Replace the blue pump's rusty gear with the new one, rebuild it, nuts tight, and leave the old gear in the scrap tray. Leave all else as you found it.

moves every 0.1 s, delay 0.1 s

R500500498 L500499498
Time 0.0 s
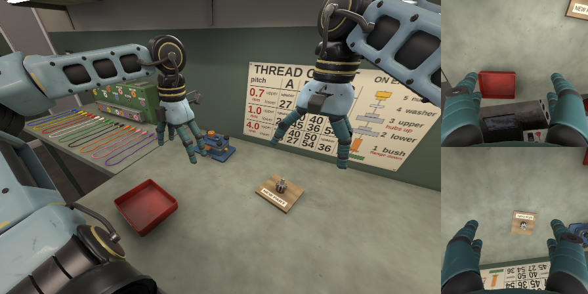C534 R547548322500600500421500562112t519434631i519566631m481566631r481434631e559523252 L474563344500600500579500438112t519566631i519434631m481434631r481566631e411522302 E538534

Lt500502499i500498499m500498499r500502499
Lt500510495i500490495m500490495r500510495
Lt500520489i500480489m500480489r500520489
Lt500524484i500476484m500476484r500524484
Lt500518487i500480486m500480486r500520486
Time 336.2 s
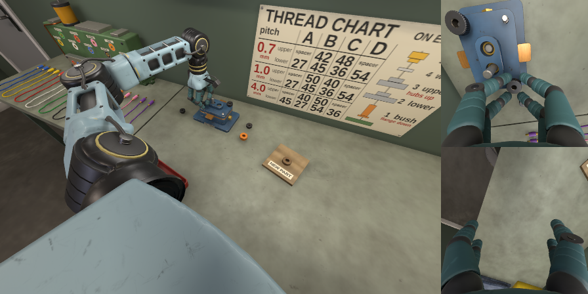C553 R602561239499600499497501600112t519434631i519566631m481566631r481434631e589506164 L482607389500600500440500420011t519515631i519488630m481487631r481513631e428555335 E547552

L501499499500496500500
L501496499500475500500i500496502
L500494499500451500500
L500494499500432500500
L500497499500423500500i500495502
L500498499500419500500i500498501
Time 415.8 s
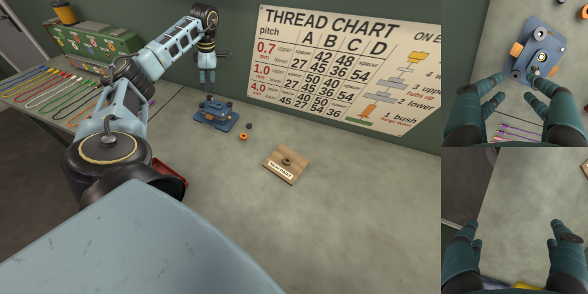C553 R602561239499600499497501600112t519434631i519566631m481566631r481434631e589506164 L490592402500600500517500401033t518525631i519476631m481476631r481524631e445557342 E547552

L499478501500428500500
L499483501500428500500
L498487501500428500500
L498491501500427500500
L498494500500427500500
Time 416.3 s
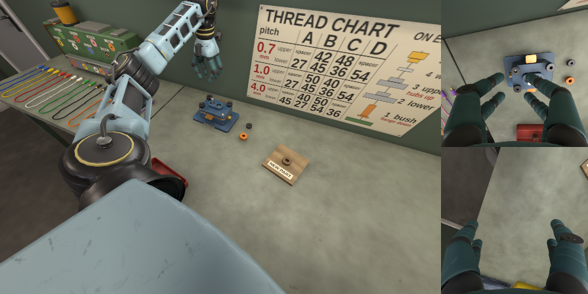C553 R602561239499600499497501600112t519434631i519566631m481566631r481434631e589506164 L489585403500600500587500450033t518525631i519476631m481476631r481524631e448555343 E547552

L499497500500427500500
L499499501500428500500
L499501501500428500500
L499503501500428500500
L499505501500427500500
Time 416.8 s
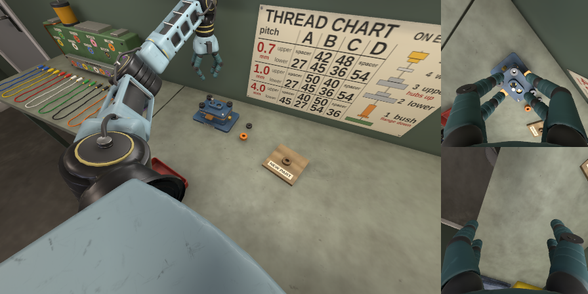C553 R602561239499600499497501600112t519434631i519566631m481566631r481434631e589506164 L489584403500600500585500553033t518525631i519476631m481476631r481525631e449556343 E547552

L498507501500427500500
L498509501500427500500
L499510501500428500500
L499511501500428500500
L499513501500428500500
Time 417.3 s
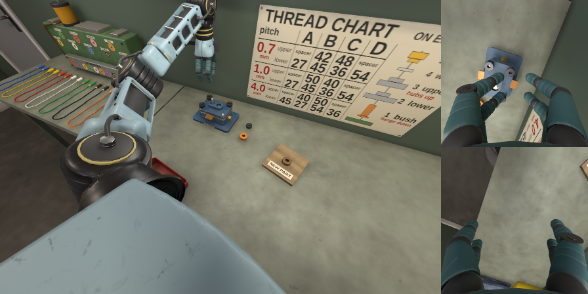C553 R602561239499600499497501600112t519434631i519566631m481566631r481434631e589506164 L488587404500600500502500600033t518525631i519476631m481476631r481525631e450558343 E547552

L498514501500427500500
L498516500500427500500
L499517500500427499500
L499519500500428499500
L499520500500428500500
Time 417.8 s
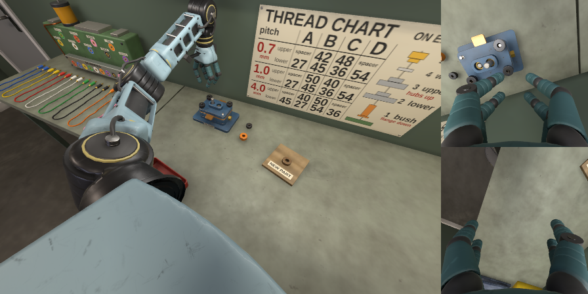C553 R602561239499600499497501600112t519434631i519566631m481566631r481434631e589506164 L488593405500600500424500565033t518525631i519476631m481476631r481525631e449561343 E547552

L499522500500428500500
L499523500500432500500
L500525500500439500500e503515497
L499524499500457500500
L499521499t501494500i500505500m500505500r500495500
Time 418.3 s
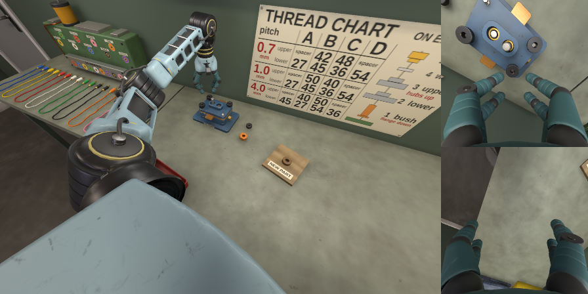C553 R602561239499600499497501600112t519434631i519566631m481566631r481434631e589506164 L488603406500600500405500469033t518525631i519476631m481476631r481525631e449566342 E547552

L499514498500490500500
Lt500494500i500505500r500495500
Lt500499500i500505500m500505500r500495500
Li500505500m500505500r500495500
Li500501500r500495500
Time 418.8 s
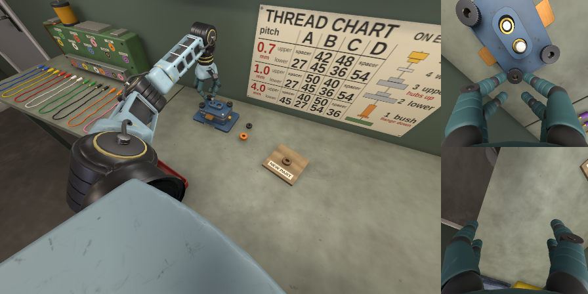C553 R602561239499600499497501600112t519434631i519566631m481566631r481434631e589506164 L488607406500600500410500456023t519520632i519481631m481481631r481519631e449568341 E547552

L500500499m500505500r500495500
Lm500505500r500495500
Lr500495500
Lm500505500r500495500
Lm500505500r500495500
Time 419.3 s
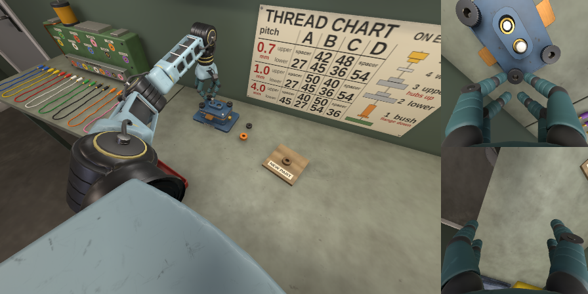C553 R602561239499600499497501600112t519434631i519566631m481566631r481434631e589506164 L488608406500600500410500456024t519521632i519481632m481488631r481511631e449568341 E547552

Lm500505500r500495500
Lm500505500r500495500
Lt500494498i500508497m500506497r500494497
Lt500484494i500523490m500519489r500480488
Lt500476489i500533482m500529480r500471479
Lt500476489i500534481m500530479r500470478
hold
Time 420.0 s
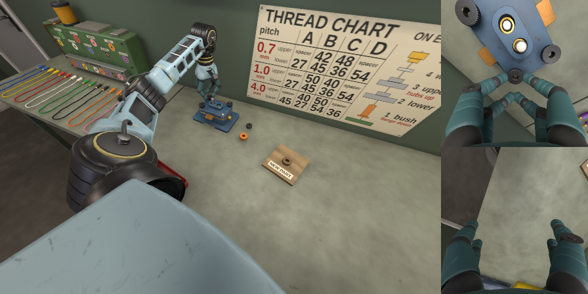C553 R602561239499600499497501600112t519434631i519566631m481566631r481434631e589506164 L488608406500600500410500456019t519519630i519484631m481495630r481504630e449568341 E547552

Lt500475488i500537478m500532476r500468476
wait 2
L502498499500507500500i500536478
L503498499500513500500
L503498499500519500500
L504498499500521500500
L504498499500522500500
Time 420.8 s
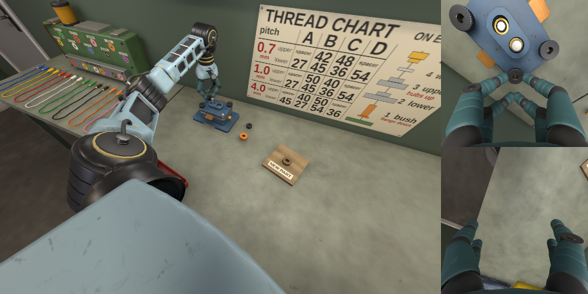C553 R602561239499600499497501600112t519434631i519566631m481566631r481434631e589506164 L488608406500600500404500472019t519519630i519484631m481495630r481504630e450568341 E547552

L504498499500523500500
L504498499500523500500
L504498498500523500500
L504498498501522500500
L503499498501522500500
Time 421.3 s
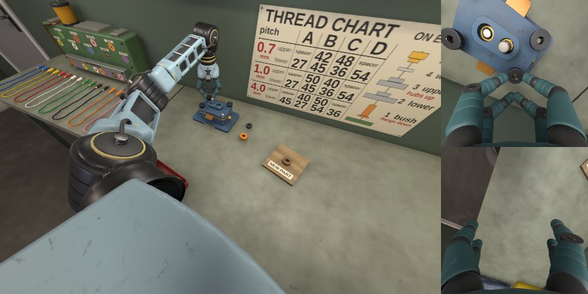C553 R602561239499600499497501600112t519434631i519566631m481566631r481434631e589506164 L490608406500600500400500502019t519519630i519484631m481495630r481504630e451567342 E547552

L503499498500518500500
L502499498500514500500
L502499498500510500500
L501498498500509500500
L499499499500498500500
